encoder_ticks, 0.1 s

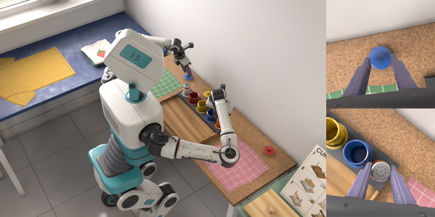R joints 80 43 -65 113 -102 93 -146, 487 -137 82, 29 18 -94, 53 -85 0, 39. L joints 109 55 -110 97 -94 69 -137, 568 306 48, 34 0 -94, 0 -100 0, 44. Torso joints 215. Base. Camera -419 -1141 1512, 34 61 -71, 86 -51 -3
2957,2538,1306,3329,890,3101,382,39,3284,2668,801,3150,983,2839,491,44,215,0,0,2048

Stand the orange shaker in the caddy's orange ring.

2944,2542,1299,3334,876,3088,382,29,3260,2660,796,3137,969,2815,492,44,215,0,0,2048
